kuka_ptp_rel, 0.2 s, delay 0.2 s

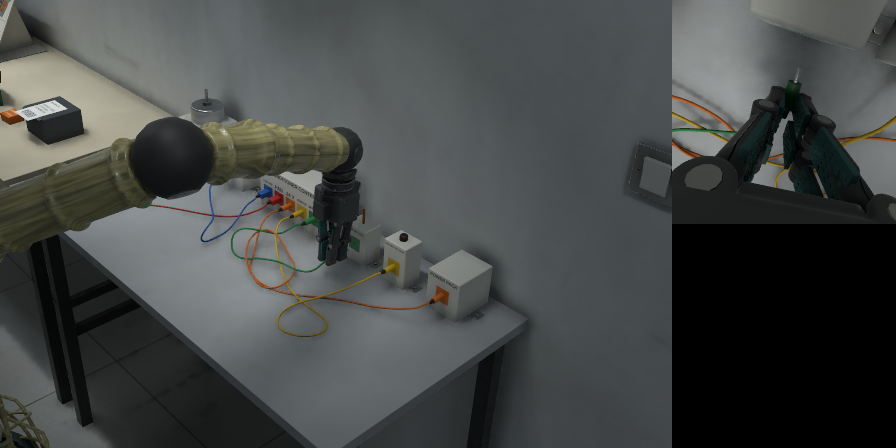R joints 131 43 32 89 -57 -70 18, 796 -416 57, -6 -1 -100, 8 -100 1, 11. Torso joints 478. Base. Camera -80 -1534 1005, 53 67 -53, 79 -61 2

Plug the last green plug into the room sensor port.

PTP_REL {A1 -0.06, A2 -0.01, A3 0.02, A4 -0.13, A5 0.03, A6 -0.03, A7 -0.10}
GRIP(0.2)
